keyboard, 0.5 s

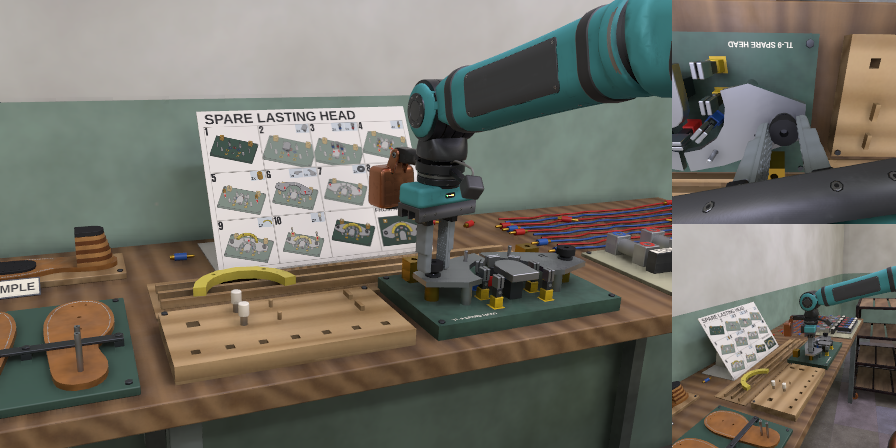R 151 321 918, -1 100 0, -82 0 -57, 27. Base. Camera 379, 0 28 96, 100 -2 0

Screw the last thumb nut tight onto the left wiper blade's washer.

> e60 x27
